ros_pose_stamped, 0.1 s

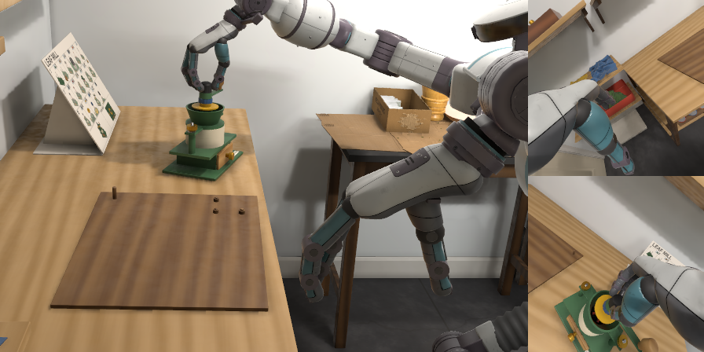R 781 -494 227, 0 0 -100, 99 14 0, 21, tips 18 38 152, 34 76 154, 9 82 155. L 546 603 289, 0 0 -100, -100 0 0, 119, tips 21 13 152, 30 -130 154, 6 -130 154. Base. Camera 715 1248 665, -5 -93 -37, -100 4 5
right_pose: {position: {x: 0.7811, y: -0.4937, z: 0.2273}, orientation: {x: -0.655, y: -0.756, z: 0.002, w: 0.000}}
right_gripper: {position: 0.0206}
right_thumb: {thumb_x: 0.0179, thumb_y: 0.0378, thumb_z: 0.1522}
right_index: {index_x: 0.0337, index_y: 0.0758, index_z: 0.1538}
right_middle: {middle_x: 0.0094, middle_y: 0.0820, middle_z: 0.1548}
left_pose: {position: {x: 0.5463, y: 0.6030, z: 0.2890}, orientation: {x: 0.707, y: -0.707, z: 0.000, w: 0.000}}
left_gripper: {position: 0.1190}
left_thumb: {thumb_x: 0.0214, thumb_y: 0.0135, thumb_z: 0.1519}
left_index: {index_x: 0.0299, index_y: -0.1296, index_z: 0.1536}
left_middle: {middle_x: 0.0057, middle_y: -0.1301, middle_z: 0.1545}
base: {forward: 0.0000, left: 0.0000, turn_left: 0.000}

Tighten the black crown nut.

right_pose: {position: {x: 0.7802, y: -0.4982, z: 0.2271}, orientation: {x: -0.712, y: -0.702, z: 0.005, w: -0.002}}
right_gripper: {position: 0.0056}
right_thumb: {thumb_x: 0.0269, thumb_y: 0.0648, thumb_z: 0.1432}
right_index: {index_x: 0.0315, index_y: 0.0637, index_z: 0.1493}
right_middle: {middle_x: 0.0080, middle_y: 0.0643, middle_z: 0.1483}
left_pose: {position: {x: 0.5462, y: 0.6021, z: 0.2895}, orientation: {x: 0.707, y: -0.707, z: 0.000, w: 0.000}}
base: {forward: -0.0001, left: 0.0000, turn_left: 0.000}
